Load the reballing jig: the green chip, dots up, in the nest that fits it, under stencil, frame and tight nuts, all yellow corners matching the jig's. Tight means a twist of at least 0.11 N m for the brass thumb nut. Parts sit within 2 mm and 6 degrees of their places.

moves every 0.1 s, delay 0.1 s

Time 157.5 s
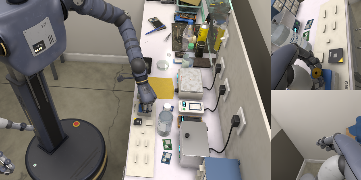C547 R430650339583554488488497401096t515488623i521606624m504606625r487607622l472604602e314633364 L514761459500600501464499593016t515469624i523439625m507437625r490459557l479459552e487694556

L502500500500537500500t502482494
L502499500500538500500
L501499500499539501500
L501500499499544501500
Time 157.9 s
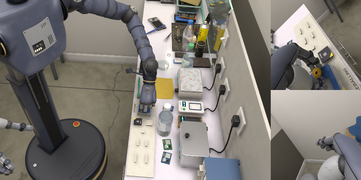C547 R430650339583554488488497401096t515488623i521606624m504606625r487607622l472604602e314633364 L514761459501600501519499598016t516469624i524438625m507437625r490458556l478458551e495687552

L501500499500551500500
L501500499500556500500
L500500498500557500500
L500500498501557500500e512495445
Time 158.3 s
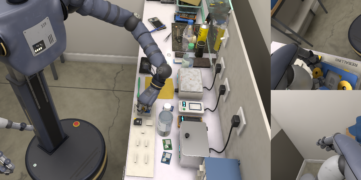C547 R430650339583554488487497401096t515488623i521606624m504606625r487607622l472604602e314633364 L515761459500600499579500561016t516469624i523438625m507437625r490458556l478458551e500690536

L500500498501558500500e511489446
L500500498501551500500
L500500499501538499500
L500500499501523499500
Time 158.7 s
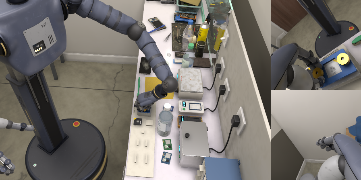C547 R430650339583554488487497401096t515488623i521606624m504606625r487607622l472604602e314633364 L515761459499600499599501485016t517469624i523438625m507437625r490458556l478458551e504687515

L500500499501510500500t499482494r500499500
hold
hold
Lt498483494m499507497
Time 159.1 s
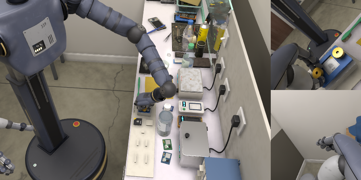C547 R430650339583554488488497401096t515488623i521606624m504606625r487607622l472604602e314633364 L515761459499600500594501465016t517469624i523438625m507437625r490458556l478458551e504686511

L499500499500498499500t499492498i500504499m500503499
L499500499499495499500t501500500i500499500m501500500
L499500499499488500500t500502500i500498500m500499500
L500500500500479500500t500502500i499497500m500497500
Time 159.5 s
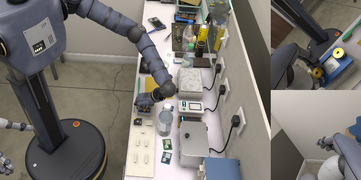C547 R430650339583554488488497401096t515488623i521606624m504606625r487607622l472604602e314633364 L515761459500600500595500468018t517470624i524438625m507436625r490457556l478458551e504686512

L500500500500463500500t500502500i500497500m500497500e499502528
L500500501500449500500i500498500
L500500502500443500500
L500500502500442500500e490502555
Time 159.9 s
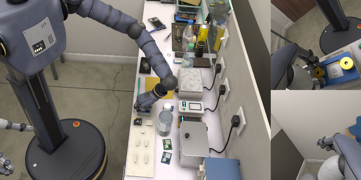C547 R430650338583554488488497401096t515488623i521606624m504606625r487607622l472604602e314633364 L515761458500600500598500519024t517473624i524434625m507433625r490457556l478458551e503688523

L500500501499442500500
L500500501499443500500
L500500501499449500500
L500500501500456499500
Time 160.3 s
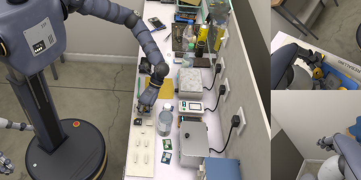C547 R430650339583554488488497401096t515488623i521606624m504606625r487607622l472604602e314633364 L515761459500600501550499586024t517473624i524434625m507433625r490457556l478458551e498688545

L499500500500460499500t499500500i500498500r500501502l500500503e487502522
L498500499499461500500t499501500m499499500r500502506l500501503e477517518
L499500499499461500500l501503504e473525513
L500500500500460499500t499501500l501502504
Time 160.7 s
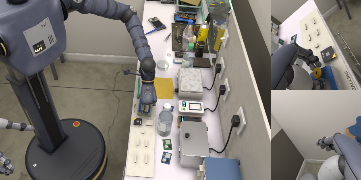C547 R430650339583554488488497401096t515488623i521606624m504606625r487607622l472604602e314633364 L514761459499600501491499600025t516473624i524433625m507433625r490459559l478459553e491689555

L500500500500457499500r500500502l500500503
L501500500500453499500r500500502l500499503
L501501500501448499500r500500502l500500502
L500501500501444500500r500500502
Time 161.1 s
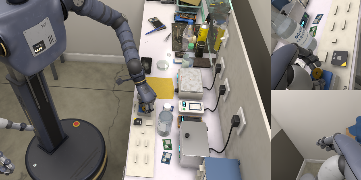C547 R430650339583554488488497401096t515488623i521606624m504606625r487607622l472604602e314634364 L514761459499600499434500575027t515474624i524432625m506432625r490460563l478460558e479702555

L500500500501442500500r500500502
L500500500501442500500l501500501
L500501499502441500500
L499501499502442500500e481516433
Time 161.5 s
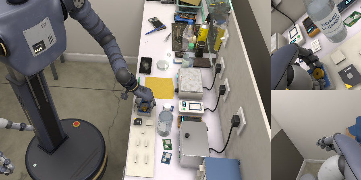C547 R430650339583554488487497401096t515488623i521606624m504606625r487607622l472604602e314634364 L515761459499600498400499500027t515474624i524432625m506432625r490460566l478461559e463720537

L498500499502451500500
L498500499502463500500
L498500500502478501500
L499500500501491501500
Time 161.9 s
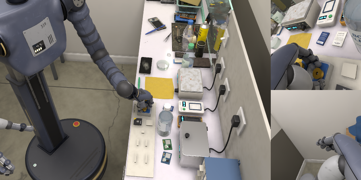C547 R430650339583554488488497401096t515488623i521606624m504606625r487607622l472604602e314633364 L515761459500600499425500434027t515474624i524432625m506432625r490460566l479461560e457724513

hold
hold
L500500500500501500500t500499500i500501500m500501500
L500500499500503500500t500496500i500505500m500504500
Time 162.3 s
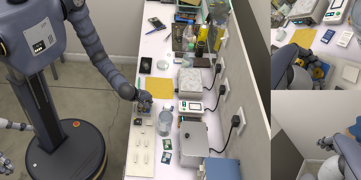C547 R430650339583554488488497401096t515488623i521606624m504606625r487607622l472604602e314633364 L514761459500600500430500428027t515474624i524432625m506432625r490460566l479461560e457724510

L500500500500505500500t500496500m500504500
L500500500500508500500t500496500i500505500m500505500
L500500500500515500500i500501500m500501500
L500500501500525500500t501489497i499505498m500505498r500500498l500500498
